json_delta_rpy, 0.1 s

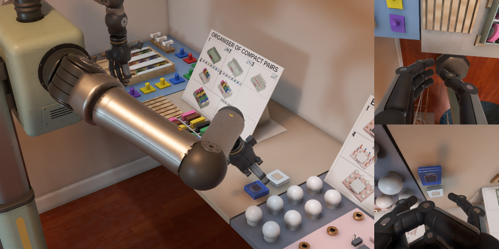R 537 -309 80, 53 5 -84, 1 100 6, 63, tips 0 -49 142, 23 -44 48, 0 31 146, -23 -45 45. L 405 291 167, 0 0 -100, 1 -100 0, 10, tips 0 15 145, 23 -13 147, 0 -13 147, -23 -13 146. Base. Camera -232 -1212 1020, 43 72 -55, 85 -53 -3

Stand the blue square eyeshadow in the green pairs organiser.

{"right": {"position": {"x": -3.2, "y": -0.2, "z": -6.6}}}
